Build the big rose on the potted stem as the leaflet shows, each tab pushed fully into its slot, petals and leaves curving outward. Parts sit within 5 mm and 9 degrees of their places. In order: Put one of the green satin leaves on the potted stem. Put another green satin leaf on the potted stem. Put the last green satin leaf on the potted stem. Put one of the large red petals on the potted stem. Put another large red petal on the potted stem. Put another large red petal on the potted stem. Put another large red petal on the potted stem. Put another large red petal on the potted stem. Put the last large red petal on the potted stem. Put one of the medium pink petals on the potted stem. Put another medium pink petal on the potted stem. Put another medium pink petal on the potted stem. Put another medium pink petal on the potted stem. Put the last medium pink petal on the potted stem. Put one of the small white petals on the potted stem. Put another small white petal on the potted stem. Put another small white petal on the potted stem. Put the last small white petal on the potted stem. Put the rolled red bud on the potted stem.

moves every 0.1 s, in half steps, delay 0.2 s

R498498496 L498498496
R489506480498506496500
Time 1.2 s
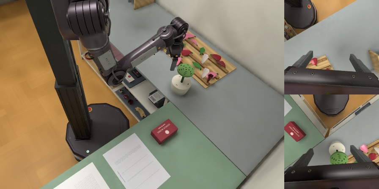C554 R554694447500600500488500599110e483669399 L495687587500600500488500599110e441568568

R475518451494514487500
R463528425491518481500
R454534408492520479500
R449536401493522477500
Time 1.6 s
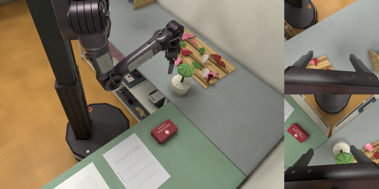C554 R551697440506600496496504600110e479670392 L495687587500600500488500599110e441568568

R449536401493522477500 L498498499
R452534400494518478500
R452532400494516478500
R449528401496514479500
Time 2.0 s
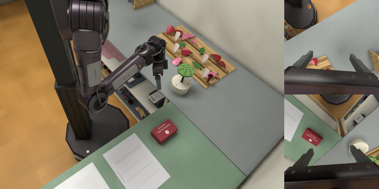C554 R539705419522597488513510599110e467668364 L494687586500600500488500599110e441568568

R449524401499512481500
R448520407500508484500
R448516419501506487500
R450516422503506488500e554386432
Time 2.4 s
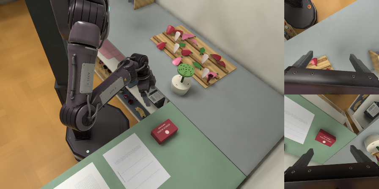C554 R528711397536592483524508597110e461648334 L494687587500600500488500599110e441568568

R444516414504506489500
R433512408506504490500
R428508405507504492500
R427508407508504493500
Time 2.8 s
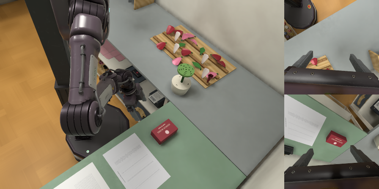C554 R516714380543589484529503596110e471623318 L495687587500600500488500599110e441568568

R428506409509502496500
R430502410510502499500
R429498412512502500500
R425494414512500503500
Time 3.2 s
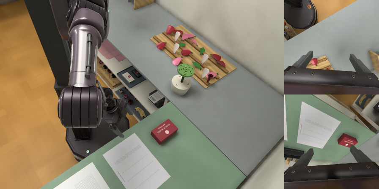C554 R499716359546588489531495595110e475602313 L494687586500600500488500599110e441568568

R422490415514500504500
R425490419516500505500
R439490434513498505500
R456492453509498505500
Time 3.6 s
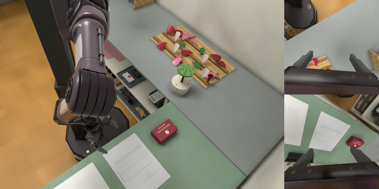C554 R483714341545589499532486594110e481590314 L495687587500600500488500599110e441568568

R476496474505500503500
R491498492502500501500
R497500501
hold
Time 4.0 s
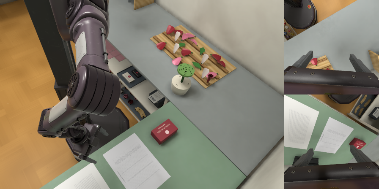C554 R475713332542591505532480593110e483588315 L494687586500600500488500599110e441568568

hold
R498500499
hold
R497500498
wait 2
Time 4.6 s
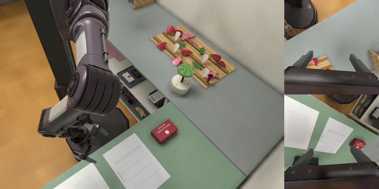C554 R475713332542591505531481593110e483588315 L495687586500600500488500599110e441568568

R498500499
hold
B503500500
B513500500
B527500500
B538500500
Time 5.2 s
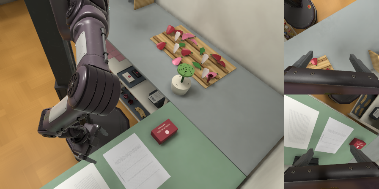C554 R475713332542591505531481593110e484588315 L495687586500600500488500599110e441568568

B543500500
B544500500
B539500500
B529500500
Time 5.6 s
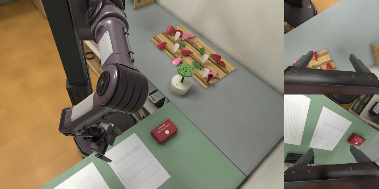C554 R493713334542591505531481593110e498588317 L513687588500600500488500599110e456569570

B515500500
B503500497
B498500488
B499500476
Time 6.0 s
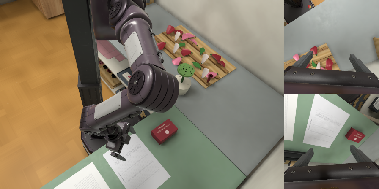C554 R504713336542591505532481593110e511588318 L524687590500600500488500599110e469567571

B500500463
B500500452
B501500443
B501500436
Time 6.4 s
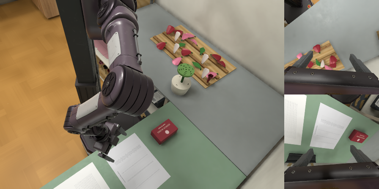C554 R492713333542591501540481590110e502588316 L534687585500600500497500600110e478568571

B500500430
B500500427
B500500426
B500500428
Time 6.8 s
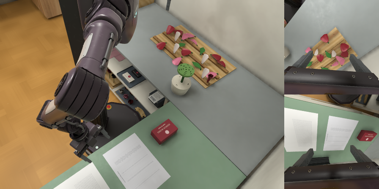C554 R470713331541591492557481580110e477588312 L563687569500600500518500598110e502568567

B500500431
B500500438
B500500446
B500500456
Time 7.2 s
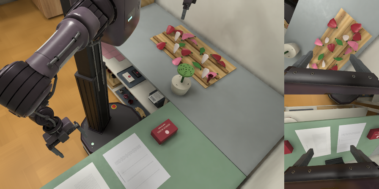C554 R448713334539591484572481567110e447588314 L585687548500600500537500593110e529568557

B500500467
B500500480
B500500492
hold
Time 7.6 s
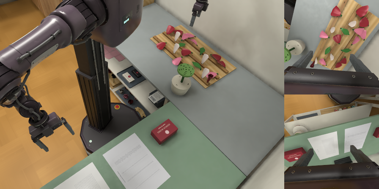C554 R431713338536591479581481556110e429588319 L599687530500600500550500587110e544568548

hold
L499522518502484497460 B500500500
L499546534504466493460
L501564547505452491460
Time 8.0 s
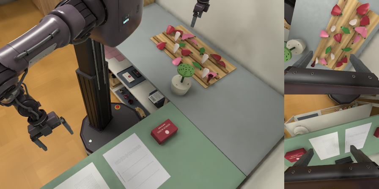C554 R431713339536591479581481555110e427588320 L600688530500600500549500587110e546568547

L503578555504444489500
L503584558505442487460
L502584559507442488469
R497500501 L502586559506444490500
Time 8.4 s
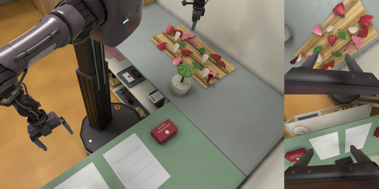C554 R431713339536591479581481555110e427588320 L601703541506600505513494599073e548576549

L502588557506444490500
L501590554506446490500
L500586548506452490500
L500570535505464491500
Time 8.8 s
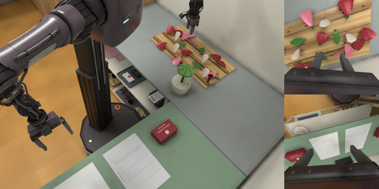C554 R431713339536591479581481555110e427588320 L602723553510599513469491595049e553590549

L499552522503480495500
L498526511502492497500
hold
L498498499
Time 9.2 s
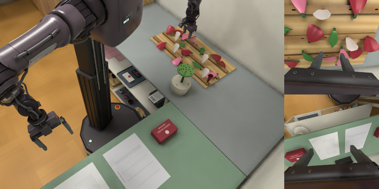C554 R431713339536591479581481555110e427588320 L602738560511598518448490585049e556604547

L498498499500500500500
hold
L497492501
L495464504
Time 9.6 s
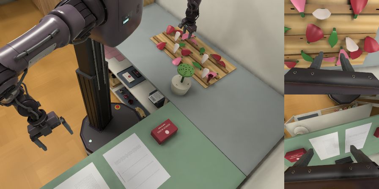C554 R431713339536591479581481555110e427588320 L602738560511598518447490584049e556605547

L493444508500502500500
L494496510
L496566511497502501500
L498586508
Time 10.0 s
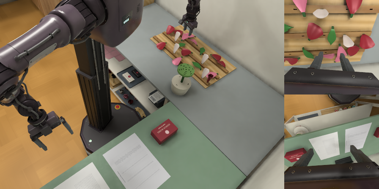C554 R431713339536591479581481555110e427588320 L602731562512598519448490585049e555599548

L500568507
L500538504
hold
hold
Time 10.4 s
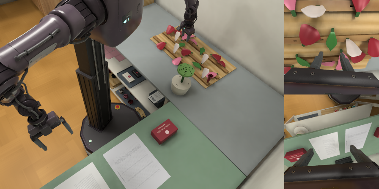C554 R431713339536591478581481555110e427588320 L602747563511598517448491585049e556613545

L497496498
hold
hold
L501520503501500498500
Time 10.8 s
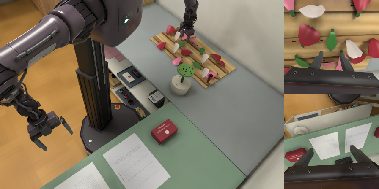C554 R430713339536591479581481555110e427588320 L602747563511598517448491585049e556614545

L501538503
L499544502
L500540504
L501536503
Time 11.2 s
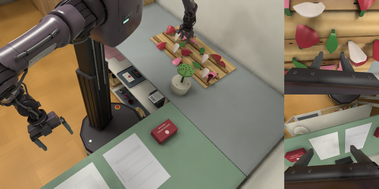C554 R431713339536591479581481555110e427588320 L602752563512598517448491585049e556619543

L501530503
L499522502
L499514502
L499506502
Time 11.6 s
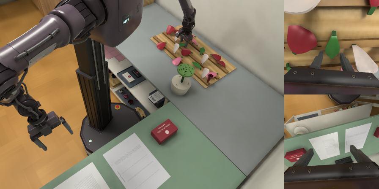C554 R431713339536591479581481555110e427588320 L603761564512598517448491585049e556629538

hold
hold
L497500501501500498473
hold
hold
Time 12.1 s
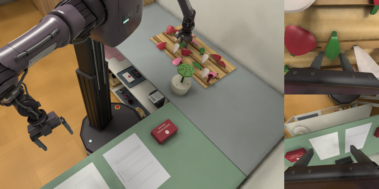C554 R431713339536591479581481555110e427588320 L603763564512598518448491585049e556631537

L498498499
hold
hold
L497496501
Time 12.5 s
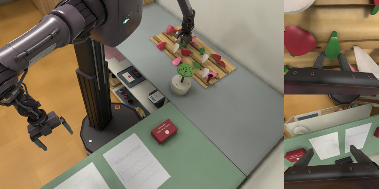C554 R431713339536591479581481555110e427588320 L603763564512598518448491585038e556631537

L497486501
L497474501
L499462502
L500460500
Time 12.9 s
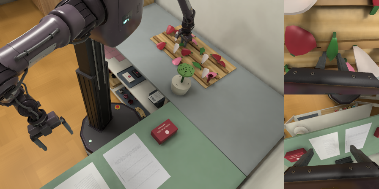C554 R431713339536591479581481555110e427588320 L602762564512598518448491585029e556630538

L498476499
L498492499499500502496
hold
hold
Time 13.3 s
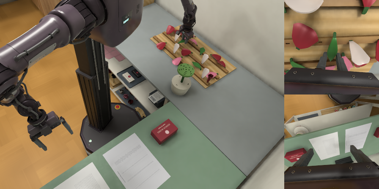C554 R431713339536591479581481555110e427588320 L603755564512598518448491585026e556622542

L497500501
hold
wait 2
L497498501
hold
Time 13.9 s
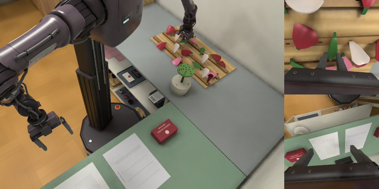C554 R431713339536591479581481555110e427588320 L603755564512598518448491585025e556622542

L497496501
hold
L497498501
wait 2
L478482482516502509496
L455462467529502517500
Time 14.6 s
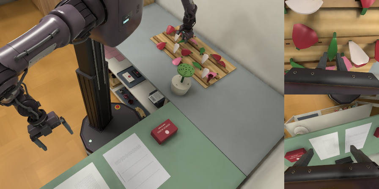C554 R431713339536591479581481555110e427588320 L602754564512598518448491585025e556622542

L433442463537506519500
L416434469538510518500
L404446474533508508500
L397468474526506499500
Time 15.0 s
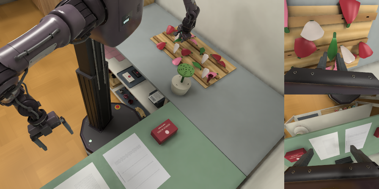C554 R431713339536591478581481555110e427588320 L591745558502592539454466582025e557616544

L399498467517500491505
L405522456508496486500
L410540448506492485500e499550486
L417546444507488483500e495572476
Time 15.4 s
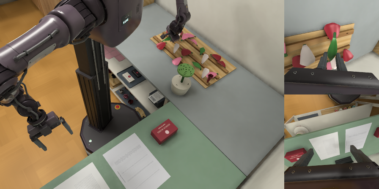C554 R430713339536591479581481555110e427588320 L570741551505584554454454576024e556612546

L431540448510490487500e475576483
L438530459510492494500e449572496
L440526465509490496500e437566498
L432524462509490496500e430564494
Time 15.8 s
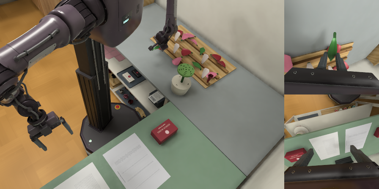C554 R431713339536591479581481555110e427588320 L553750540510580559445455570023e553626542

L427524458508488498500e425562489
L445526468504492500500e444546488
L472526484502496501500e469526489
L490524494e486514492
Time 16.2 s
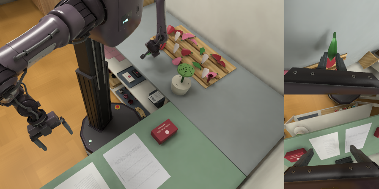C554 R430713339536591479581481555110e427588320 L538756531506576565438452562023e537640541

L498522499e494510494
hold
hold
L499500502
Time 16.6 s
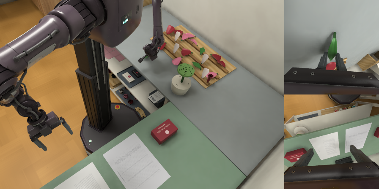C554 R430713339536591479581481555110e427588320 L536760530505576565438451561023e533645539

hold
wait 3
L501502503
hold
hold
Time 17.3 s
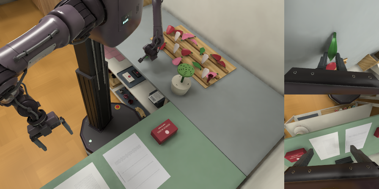C554 R430713339536591479581481555110e427588320 L536761530505576565438451561023e533645539

L500500500
hold
L500500500500500500527
hold
L499500502
hold
